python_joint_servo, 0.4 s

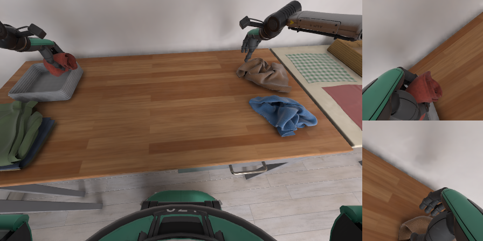R joints 107 39 -114 61 -99 40 -143, 730 -299 919, 8 -1 -100, 99 -8 9, 50, tips 15 15 125, 21 79 125, 4 79 125, -13 80 122, -28 82 110. L joints 98 70 -93 74 82 -48 14, 622 485 931, 4 1 -100, -99 -10 -4, 12, tips 15 -39 122, 21 -65 125, 4 -67 124, -13 -63 122, -28 -64 109. Torso joints 228. Base. Head 0 49. Camera 138 -1 1265, 55 0 -84, 0 -100 0
right.servo_j([1.868, 0.674, -1.998, 1.065, -1.729, 0.704, -2.496])
right.gripper.move(0.050)
right.move_thumb(0.015, 0.015, 0.125)
right.move_index(0.021, 0.079, 0.125)
right.move_middle(0.004, 0.079, 0.125)
right.move_ring(-0.013, 0.080, 0.122)
right.move_little(-0.028, 0.082, 0.110)
left.servo_j([1.704, 1.217, -1.626, 1.296, 1.431, -0.835, 0.239])
left.gripper.move(0.012)
left.move_thumb(0.015, -0.039, 0.122)
left.move_index(0.021, -0.065, 0.125)
left.move_middle(0.004, -0.067, 0.124)
left.move_ring(-0.013, -0.063, 0.122)
left.move_little(-0.028, -0.064, 0.109)
torso.move(0.228)
base.move(0.000, 0.000, 0.000)
head.move(-0.001, 0.850)

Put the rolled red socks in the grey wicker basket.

right.servo_j([1.868, 0.675, -1.997, 1.064, -1.729, 0.704, -2.497])
right.move_thumb(0.015, 0.014, 0.125)
right.move_index(0.021, 0.080, 0.125)
right.move_little(-0.028, 0.081, 0.110)
left.servo_j([1.705, 1.218, -1.626, 1.299, 1.429, -0.836, 0.242])
left.gripper.move(0.000)
left.move_thumb(0.016, -0.045, 0.120)
left.move_index(0.021, -0.060, 0.124)
left.move_middle(0.004, -0.066, 0.124)
left.move_ring(-0.013, -0.062, 0.122)
left.move_little(-0.028, -0.065, 0.109)
base.move(0.002, 0.016, 0.000)
head.move(-0.003, 0.848)
